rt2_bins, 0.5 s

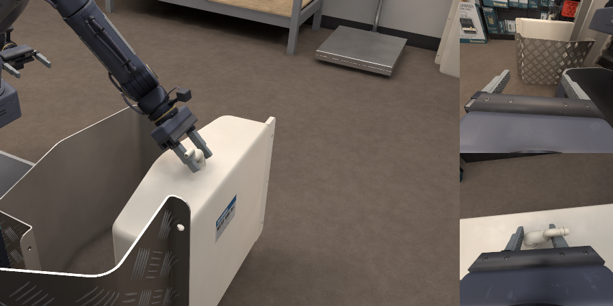R 155 -755 534, 3 -70 -72, -100 -3 -1, 53. L 470 70 437, -22 -96 -18, -98 22 1, 110. Camera -693 -1199 1198, 76 33 -56, 43 -90 5

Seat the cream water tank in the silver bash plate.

0 137 205 123 129 129 124 155 128 128 128 128 128 128 0
